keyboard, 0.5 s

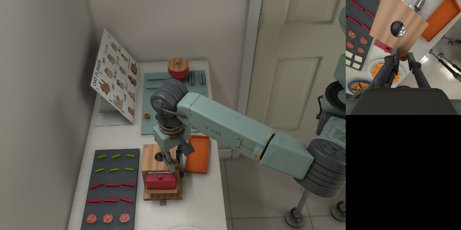R -38 804 583, 0 100 0, 84 0 54, 20. Camera 1728, -4 73 69, 100 5 0

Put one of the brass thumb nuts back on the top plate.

> f1 x20
